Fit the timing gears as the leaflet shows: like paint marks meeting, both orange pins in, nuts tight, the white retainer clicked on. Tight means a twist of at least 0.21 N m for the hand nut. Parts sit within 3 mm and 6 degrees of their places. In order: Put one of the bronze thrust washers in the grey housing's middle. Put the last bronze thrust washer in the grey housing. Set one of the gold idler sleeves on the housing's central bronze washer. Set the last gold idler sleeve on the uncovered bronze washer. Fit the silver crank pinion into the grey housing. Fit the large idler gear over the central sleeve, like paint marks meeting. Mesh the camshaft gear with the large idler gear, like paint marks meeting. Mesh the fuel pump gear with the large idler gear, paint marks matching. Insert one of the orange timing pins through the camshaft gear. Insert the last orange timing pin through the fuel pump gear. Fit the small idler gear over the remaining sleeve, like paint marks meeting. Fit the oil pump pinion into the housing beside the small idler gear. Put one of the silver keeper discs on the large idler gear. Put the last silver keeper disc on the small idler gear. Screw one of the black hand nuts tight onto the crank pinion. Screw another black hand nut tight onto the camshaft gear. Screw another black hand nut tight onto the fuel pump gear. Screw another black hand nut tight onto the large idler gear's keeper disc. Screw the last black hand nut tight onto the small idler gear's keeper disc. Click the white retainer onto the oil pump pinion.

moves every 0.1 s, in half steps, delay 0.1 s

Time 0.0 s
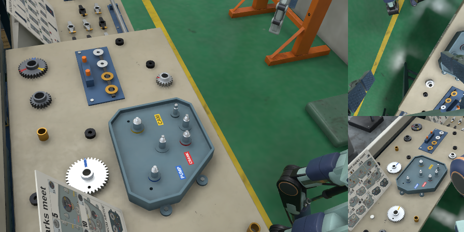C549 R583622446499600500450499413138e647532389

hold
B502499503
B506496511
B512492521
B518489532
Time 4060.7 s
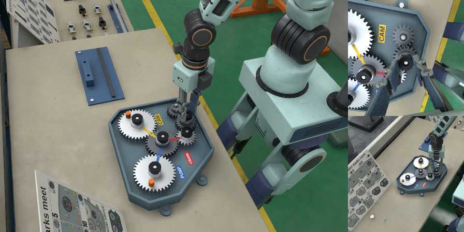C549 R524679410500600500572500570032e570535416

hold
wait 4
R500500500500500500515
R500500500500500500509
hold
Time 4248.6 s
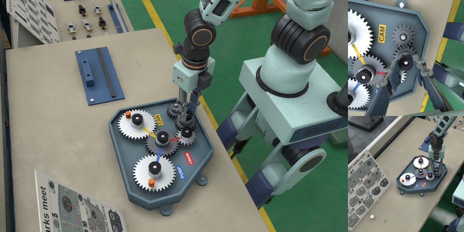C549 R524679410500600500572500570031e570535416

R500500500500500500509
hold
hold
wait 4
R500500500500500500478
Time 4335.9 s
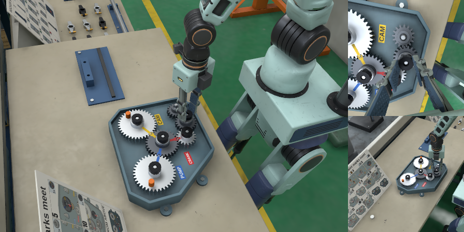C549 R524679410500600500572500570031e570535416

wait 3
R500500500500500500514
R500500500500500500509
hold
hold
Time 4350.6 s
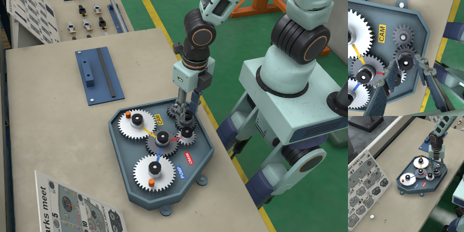C549 R524679410500600500572500570039e570535416

hold
hold
hold
hold
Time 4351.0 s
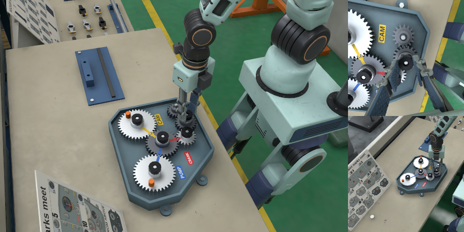C549 R524679410500600500572500570031e570535416

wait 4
R500500500500500500514
R500500500500500500509
hold
hold
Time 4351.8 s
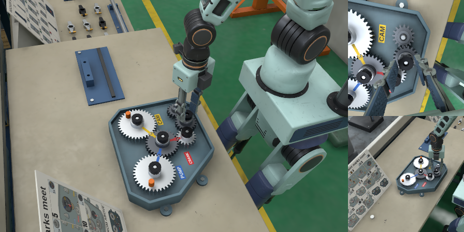C549 R524679410500600500572500570041e570535416

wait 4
R500500500500500500478
hold
hold
hold
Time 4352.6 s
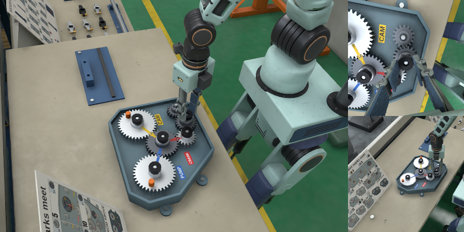C549 R524679410500600500572500570032e570535416

hold
hold
hold
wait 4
R500500500500500500515
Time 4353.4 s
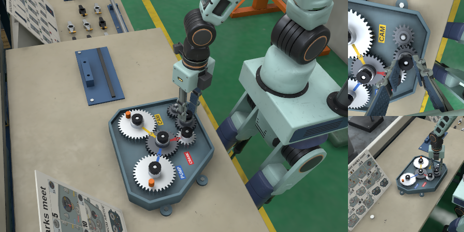C549 R524679410500600500572500570031e570535416

R500500500500500500509
hold
hold
hold
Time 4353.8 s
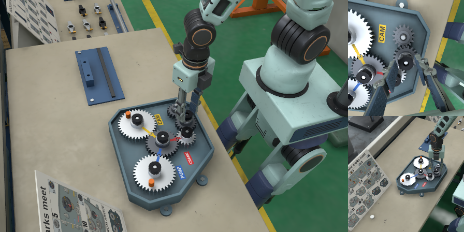C549 R524679410500600500572500570040e570535416

hold
hold
hold
R500500500500500500478
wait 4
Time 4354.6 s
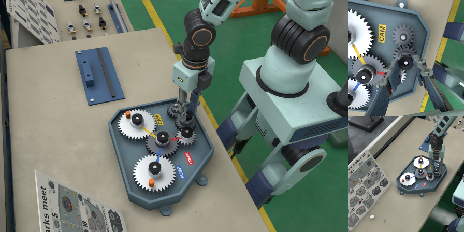C549 R524679410500600500572500570032e570535416

hold
hold
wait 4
R500500500500500500515
R500500500500500500509
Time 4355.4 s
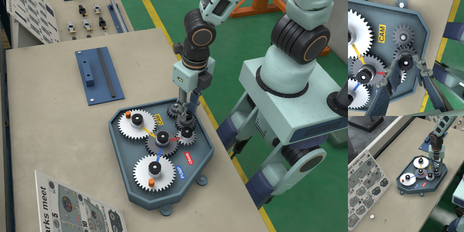C549 R524679410500600500572500570031e570535416

hold
hold
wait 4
R500500500500500500478
hold
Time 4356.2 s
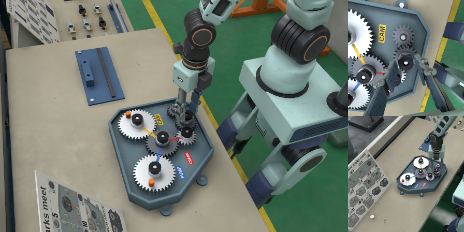C549 R524679410500600500572500570040e570535416

hold
hold
hold
hold
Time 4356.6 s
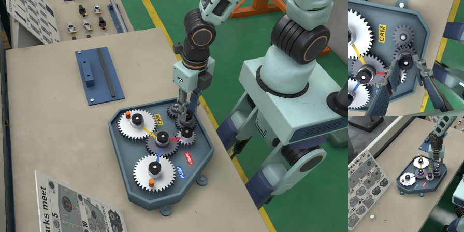C549 R524679410500600500572500570032e570535416

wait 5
R500500500500500500514
R500500500500500500509
hold
hold
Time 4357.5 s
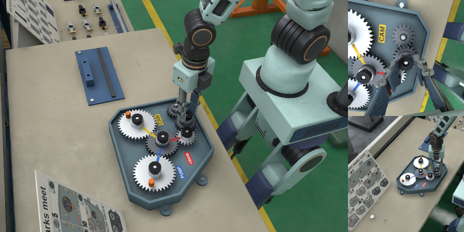C549 R524679410500600500572500570039e570535416

hold
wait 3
R500500500500500500478
hold
hold
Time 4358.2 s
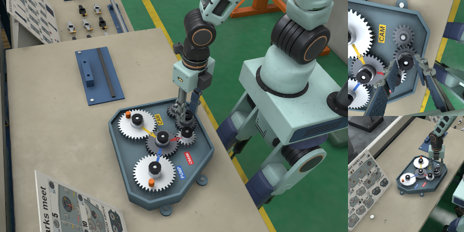C549 R524679410500600500572500570035e570535416

hold
hold
hold
hold
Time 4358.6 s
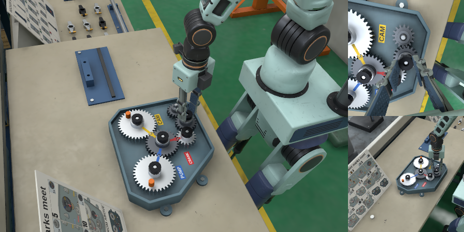C549 R524679410500600500572500570031e570535416

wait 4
R500500500500500500515
R500500500500500500509
hold
hold
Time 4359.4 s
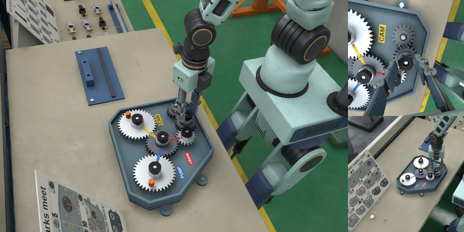C549 R524679410500600500572500570040e570535416

hold
hold
hold
hold
R500500500500500500478
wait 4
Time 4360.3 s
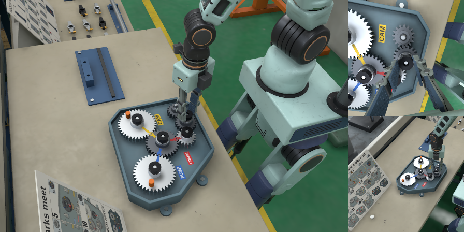C549 R524679410500600500572500570032e570535416

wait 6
R500500500500500500515
R500500500500500500509
hold
hold
hold
hold
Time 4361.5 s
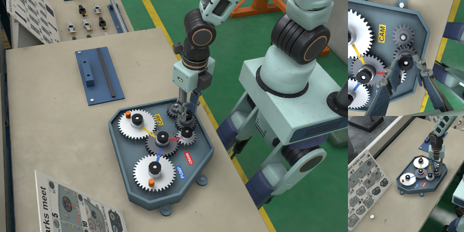C549 R524679410500600500572500570031e570535416

hold
hold
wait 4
R500500500500500500478
hold
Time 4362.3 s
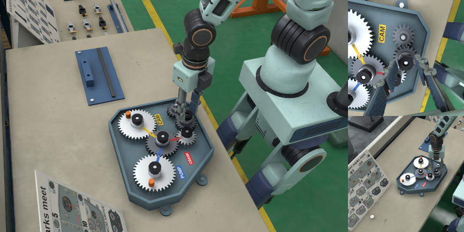C549 R524679410500600500572500570040e570535416

hold
hold
hold
hold
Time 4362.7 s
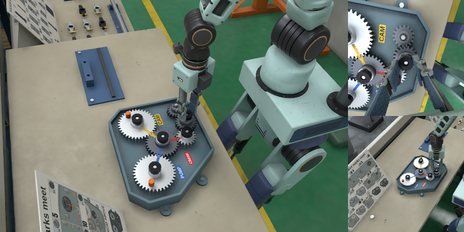C549 R524679410500600500572500570032e570535416

hold
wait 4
R500500500500500500514
R500500500500500500509
hold
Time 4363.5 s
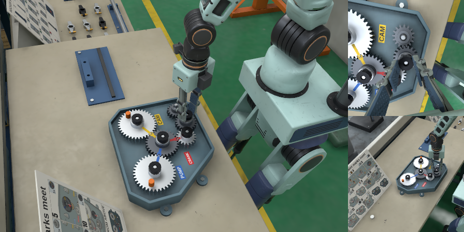C549 R524679410500600500572500570032e570535416

hold
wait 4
R500500500500500500478
hold
hold
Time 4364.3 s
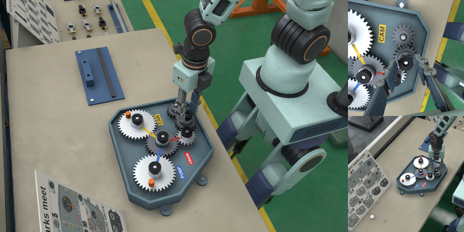C549 R524679410500600500572500570040e570535416

hold
hold
hold
hold
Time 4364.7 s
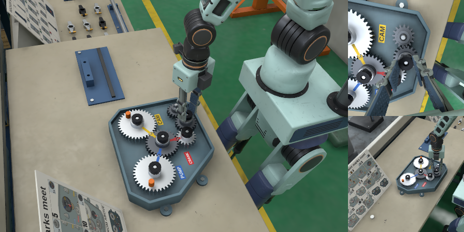C549 R524679410500600500572500570031e570535416

hold
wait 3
R500500500500500500515
R500500500500500500509
hold
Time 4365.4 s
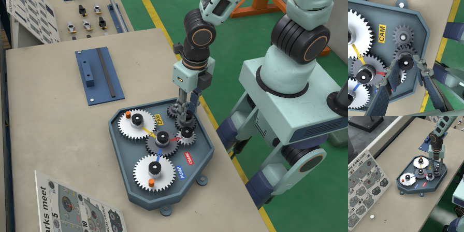C549 R524679410500600500572500570037e570535416

hold
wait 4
R500500500500500500478
hold
hold
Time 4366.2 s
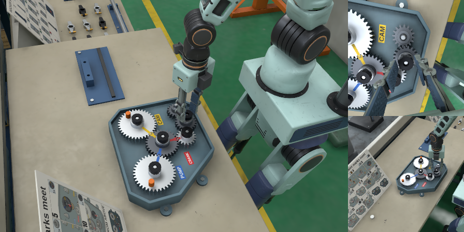C549 R524679410500600500572500570036e570535416

hold
hold
hold
hold
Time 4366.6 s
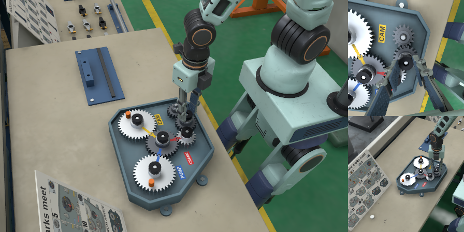C549 R524679410500600500572500570031e570535416

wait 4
R500500500500500500514
R500500500500500500509
hold
hold
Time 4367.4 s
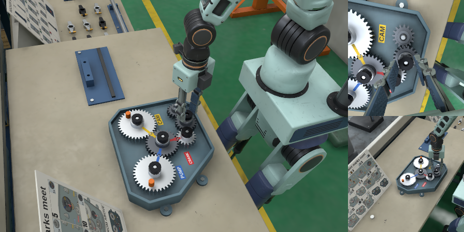C549 R524679410500600500572500570041e570535416

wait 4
R500500500500500500478
hold
hold
hold
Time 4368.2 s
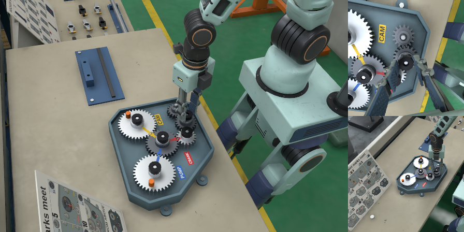C549 R524679410500600500572500570032e570535416

hold
hold
hold
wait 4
R500500500500500500515
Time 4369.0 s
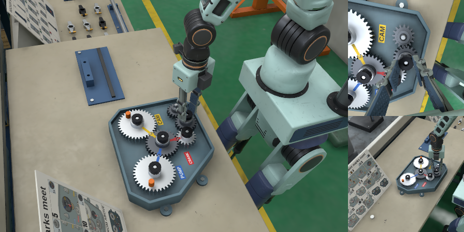C549 R524679410500600500572500570031e570535416

R500500500500500500509
hold
hold
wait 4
R500500500500500500478
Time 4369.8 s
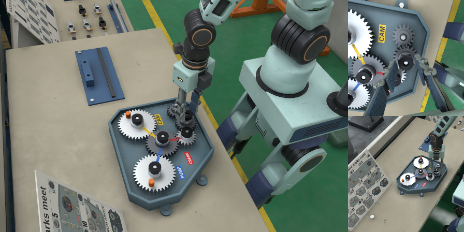C549 R524679410500600500572500570040e570535416

hold
hold
hold
hold
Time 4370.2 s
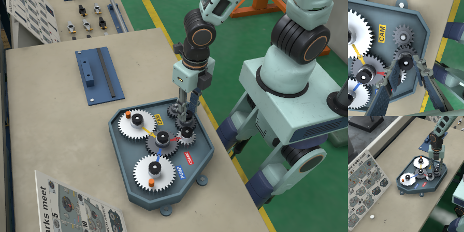C549 R524679410500600500572500570032e570535416

hold
hold
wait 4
R500500500500500500515
R500500500500500500509
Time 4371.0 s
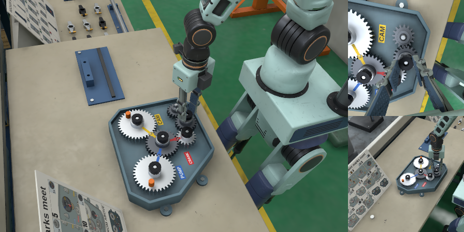C549 R524679410500600500572500570031e570535416

hold
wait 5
R500500500500500500478
hold
hold
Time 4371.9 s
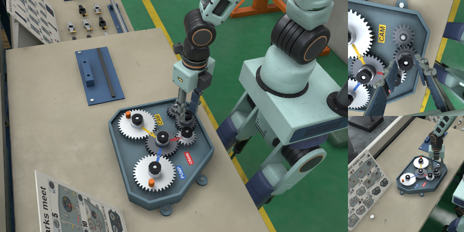C549 R524679410500600500572500570040e570535416

hold
hold
hold
hold
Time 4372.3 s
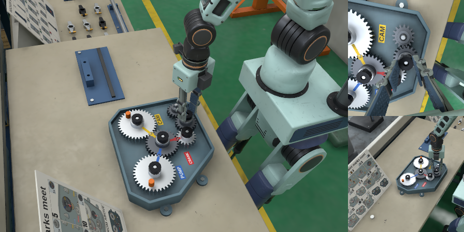C549 R524679410500600500572500570031e570535416

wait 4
R500500500500500500514
R500500500500500500509
hold
hold
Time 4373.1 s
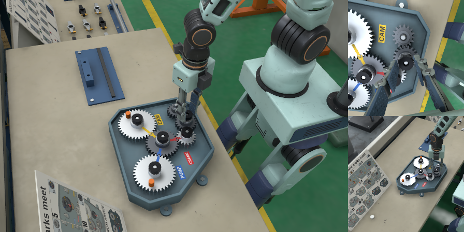C549 R524679410500600500572500570041e570535416

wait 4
R500500500500500500478
hold
hold
hold
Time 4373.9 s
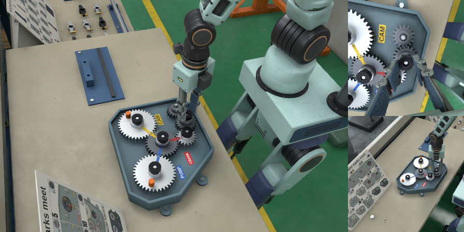C549 R524679410500600500572500570032e570535416

hold
hold
hold
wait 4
R500500500500500500514
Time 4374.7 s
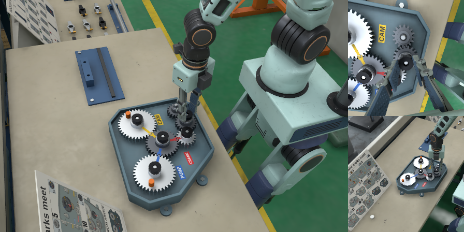C549 R524679410500600500572500569031e570535416

R500500500500500500509
hold
hold
hold
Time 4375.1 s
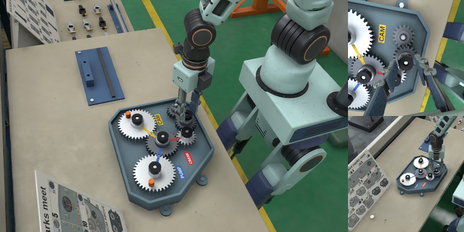C549 R524679410500600500572500569040e570535416

hold
hold
hold
R500500500500500500478
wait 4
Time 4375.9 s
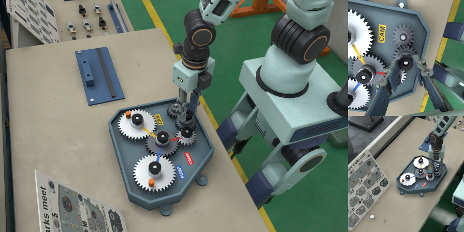C549 R524679410500600500572500569032e570535416

hold
hold
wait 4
R500500500500500500514
R500500500500500500509
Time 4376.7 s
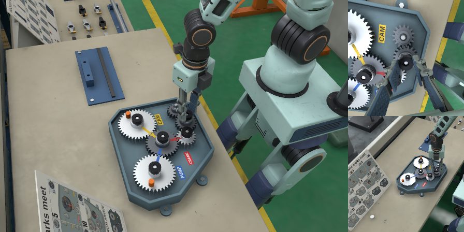C549 R524679410500600500572500569031e570535416

hold
hold
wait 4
R500500500500500500478
hold
